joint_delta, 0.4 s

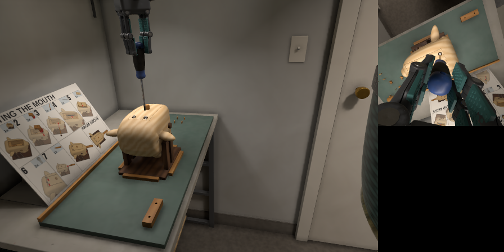R joints 133 45 47 108 -63 -74 -101, 703 -249 1250, -2 1 -100, 52 85 0, 31. Torso joints 814. Base. Camera 293 342 1329, 37 -83 -42, -92 -39 -4

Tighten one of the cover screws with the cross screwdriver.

R501500499500500500501469 B500500500
